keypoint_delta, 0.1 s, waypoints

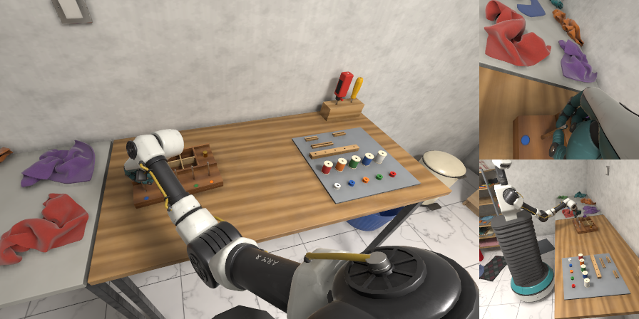R -305 584 483, -8 100 4, -96 -9 25, 0, tips 17 37 106, 19 53 108, 7 45 65, -10 42 57, -22 42 52. Base. Head -37 43. Camera 1453, 1 70 71, 100 -2 0

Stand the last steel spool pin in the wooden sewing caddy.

R500498500503501500495500502t500496501i500503500r500498501l501499501 B500500500 E501500
